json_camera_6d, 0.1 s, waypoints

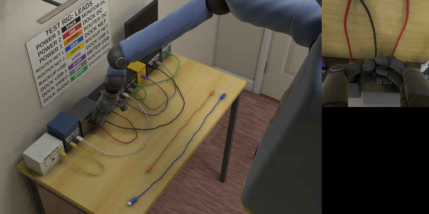R -250 50 1864, -29 59 75, -51 57 -64, 2, tips 0 -14 158, 15 9 160, -15 12 162. Base. Camera 1370, 0 -72 -69
{"arm": {"position": [-0.250, 0.050, 1.864], "rotation": [0.811, 0.569, -0.137, -0.509, 0.571, -0.644], "gripper": 0.002, "thumb": [0.000, -0.014, 0.158], "index": [0.015, 0.009, 0.160], "middle": [-0.015, 0.012, 0.162]}, "base": [0.000, 0.000, 0.000]}

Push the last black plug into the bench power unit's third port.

{"arm": {"position": [-0.256, 0.046, 1.864], "rotation": [0.774, 0.632, -0.041, -0.507, 0.578, -0.639], "gripper": 0.000, "thumb": [0.000, -0.009, 0.156], "index": [0.015, 0.004, 0.157], "middle": [-0.015, 0.005, 0.157]}, "base": [0.000, 0.000, 0.001]}
